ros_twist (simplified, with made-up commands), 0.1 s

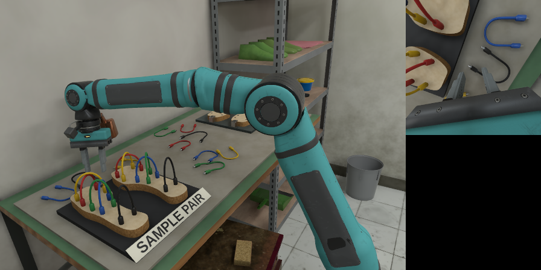R 813 225 51, -10 14 -99, 81 58 0, 39. Camera 47 670 490, 56 -73 -39, -81 -58 -6

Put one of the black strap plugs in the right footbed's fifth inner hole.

twist: {linear: {x: 0.004, y: -0.001, z: -0.057}, angular: {x: 0.00, y: 0.00, z: 0.00}}
gripper: {position: 0.039}
